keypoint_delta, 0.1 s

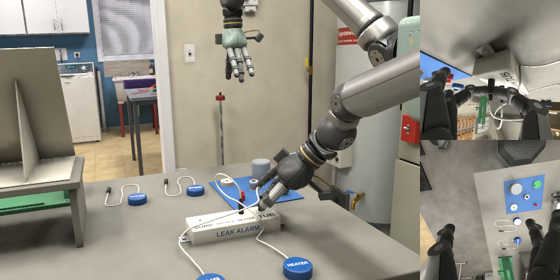R 75 77 1199, 0 100 0, 22 0 -98, 126, tips 0 -76 145, 23 103 129, 0 74 147, -23 103 129. L 102 340 790, -63 74 23, -32 2 -95, 6, tips 0 14 129, 23 -78 145, 0 -10 131, -23 -77 145. Base. Camera 391, -1 23 97, 100 4 0

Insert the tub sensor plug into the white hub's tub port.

R500500500t500500500i500500500r500500500 L499499500502500506498500495t500476481i500500500m500535464r500500500 B500500500
